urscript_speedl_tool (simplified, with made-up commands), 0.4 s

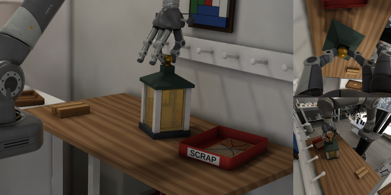R 88 282 1669, 0 100 0, -71 0 -70, 27, tips 0 -26 175, 30 107 170, 0 24 177, -30 106 171. Camera 561, 1 25 97, 100 -4 0

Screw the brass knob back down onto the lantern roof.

speedl(in_tool([0.001, 0.002, 0.000, 0.00, -0.01, 0.11]), a=5)
rq_move(235)
set_thumb([0.000, 0.000, 0.000])
set_index([0.000, -0.013, 0.008])
set_middle([0.000, 0.003, 0.000])
set_ring([0.000, -0.016, 0.005])
